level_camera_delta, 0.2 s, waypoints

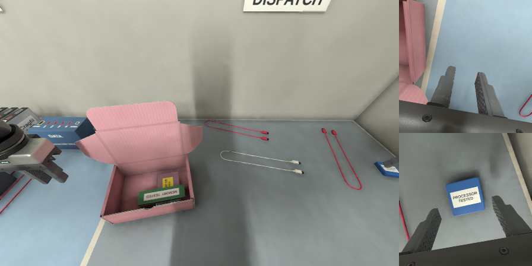R 710 431 270, 5 97 24, 98 0 -21, 74. L -369 333 175, 0 100 0, -100 0 -8, 30. Base. Head 0 45. Camera 484, 0 70 71, 100 0 0

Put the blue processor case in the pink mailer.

R503513510500499500497 L500500501500500500500 B500500500
